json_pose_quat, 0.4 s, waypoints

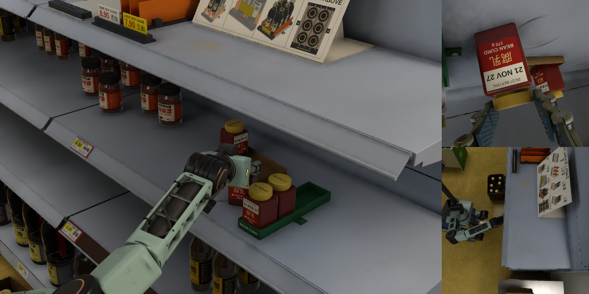R 661 4 104, 74 54 -41, -59 81 0, 50. Camera -69 -919 755, 52 72 -46, 81 -58 1
{"arm": {"position": [0.661, 0.004, 0.104], "rotation": [0.518, -0.261, 0.797, 0.170], "gripper": 0.050}}

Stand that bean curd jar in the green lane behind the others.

{"arm": {"position": [0.665, 0.003, 0.109], "rotation": [0.519, -0.257, 0.798, 0.168], "gripper": 0.040}}
